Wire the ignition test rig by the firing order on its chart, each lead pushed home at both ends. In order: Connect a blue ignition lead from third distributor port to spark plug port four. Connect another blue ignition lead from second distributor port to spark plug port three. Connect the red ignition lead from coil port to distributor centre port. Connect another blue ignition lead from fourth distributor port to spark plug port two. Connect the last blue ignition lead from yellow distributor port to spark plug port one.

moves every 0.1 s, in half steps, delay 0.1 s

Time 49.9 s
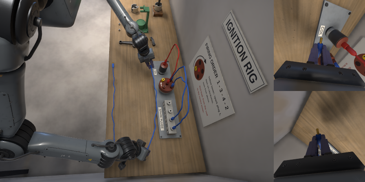C564 R528699259552585501430543557014e423608262 L541702391545587481589457515014e464614461

R534472528540524461500 L508462489454476481500
R533476532542522462500 L510462487452478484500
R532480536546520464500 L513462490450480485500
R529488542547516465500 L513464487449482487500
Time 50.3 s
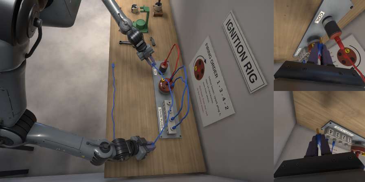C564 R535693266576564513455538581014e419611271 L543694388561570462578458546014e455613465

R528492543549514467500 L512464484449484487500
R526496548550512468500 L512466481449486490500
R525498552549508469500 L514468477446488492500
R532500570539504477500 L515478470446492492500
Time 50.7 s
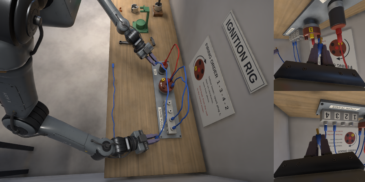C564 R541692276591535523471513595014e424615280 L546686385571546447568475569014e449613464

R541502590527502484500 L516490460448494494500
R546506602513500493500 L519498437459496496500
R546508605 L517506413474500498500
R551510600500500500500 L525512402487500499500
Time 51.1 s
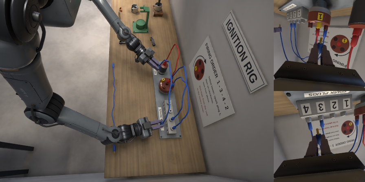C564 R550693296594522527472500596014e433620289 L550685373575523438564498577014e450618454

R561512592 L532516406
R566514572 L541516423
R562516548 L540516444
R536512523 L525510471
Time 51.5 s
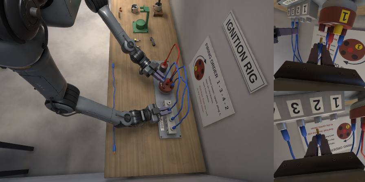C564 R564696314594521527473500596014e445623299 L557688354575520437564500577014e459622436

R510504507
hold
hold
hold
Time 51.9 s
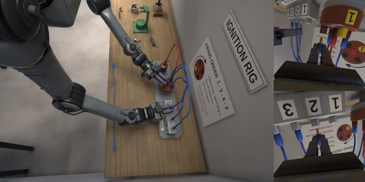C564 R566697316594522527472500596014e450623300 L559689352575521437564500577014e462622432

hold
hold
hold
hold
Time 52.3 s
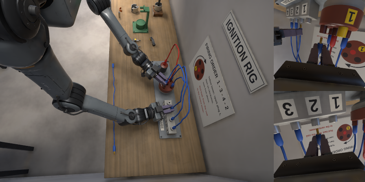C564 R567697316594522527472500596014e450623300 L559689352575521437564500577014e462622432

hold
R503504500 L501508501
R504508499 L501514501
R504512499 L501516499
